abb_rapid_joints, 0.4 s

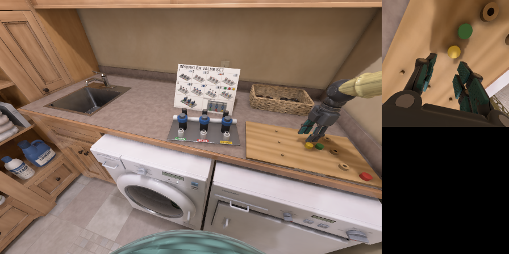R joints 153 38 -3 102 -42 -52 88, 683 -518 88, 0 1 -100, -99 -15 0, 45. Torso joints 660. Base. Camera 135 7 557, 76 7 -65, 10 -100 0
MoveAbsJ [152.9,38.1,-2.6,102.3,-41.5,-51.8,88.1], vmax, fine, tool0;
g_MoveTo 45.1;
Set_torso [659.6];
Set_base [0.0,0.0,0.0];

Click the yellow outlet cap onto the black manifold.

MoveAbsJ [152.3,40.5,-4.2,101.7,-43.5,-50.7,84.3], vmax, fine, tool0;
Set_torso [660.7];
